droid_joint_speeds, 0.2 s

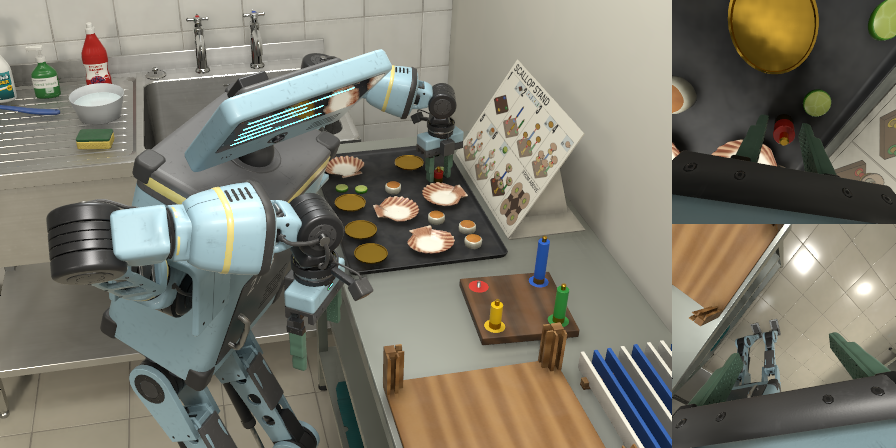R joints 12 134 32 124 136 -80 46, 333 -275 1190, 0 0 -100, 0 -100 0, 110. L joints 104 115 -98 94 92 -76 -60, 205 703 924, 1 0 -100, 63 78 1, 40. Torso joints 458. Base. Camera 807 -1209 2092, -35 76 -55, 91 42 -1

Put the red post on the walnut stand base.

[0.00, 0.00, 0.00, 0.00, 0.00, 0.00, 0.00, 0.00, 0.00, 0.00, 0.00, 0.00, 0.00, 0.00, 0.00, 0.86, 0.000, 0.000, 0.000, 0.00]
